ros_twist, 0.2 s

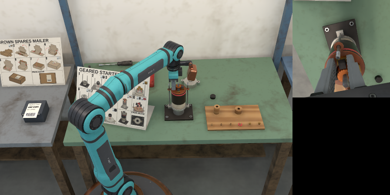R 290 -421 207, 0 0 -100, 93 -37 0, 21. Base. Camera -961 81 1391, 71 -20 -68, -33 -94 -7

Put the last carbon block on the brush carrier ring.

twist: {linear: {x: 0.000, y: -0.003, z: 0.081}, angular: {x: 0.00, y: 0.00, z: 0.00}}
gripper: {position: 0.019}
cmd_vel: {linear: {x: 0.000, y: 0.000}, angular: {z: 0.00}}
